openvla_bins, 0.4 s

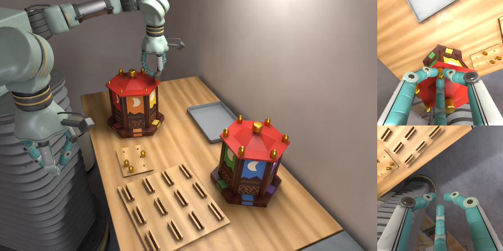R -276 80 600, -4 80 59, -63 44 -64, 17, tips 0 -17 146, 14 8 147, -14 9 146. L -123 -193 1081, -6 80 59, 44 55 -71, 11, tips 0 14 146, 12 -6 146, -12 -6 146. Base. Camera 713, 4 -80 -60

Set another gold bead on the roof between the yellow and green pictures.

128 128 128 128 128 128 30 128 128 128 128 128 128 128 128 128 128 134 132 128 128 128 0 128 128 128 128 128 128 128 128 128 128 128 128
